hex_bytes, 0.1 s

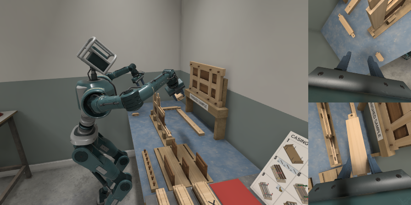R 152 342 1078, 36 79 50, 86 -49 16, 45. L -129 404 1633, 37 91 19, -60 39 -70, 50. Base. Camera 692, -1 33 94, 100 3 0

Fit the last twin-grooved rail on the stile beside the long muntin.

8647CE7D47DB7B771AAEB8008008008008008008AA800800800
